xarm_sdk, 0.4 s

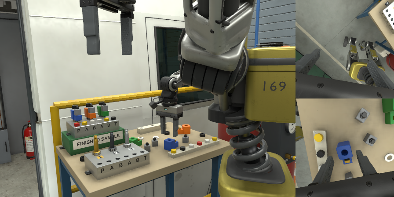R 277 -278 76, 0 0 -100, 94 -35 0, 53. L 225 257 412, 0 0 -100, 0 -100 0, 110. Base. Camera 0 643 391, 37 -91 -17, -93 -37 -2
right.set_servo_cartesian([276.6, -278.1, 76.2, 180.0, -0.1, 69.6])
right.set_gripper_position(407)
left.set_servo_cartesian([225.3, 257.2, 412.1, 179.9, 0.0, 0.1])
left.set_gripper_position(850)
base.move(0.0, 0.0, 0.0)

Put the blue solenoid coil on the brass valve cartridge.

right.set_servo_cartesian([276.7, -277.9, 42.3, 180.0, -0.1, 69.6])
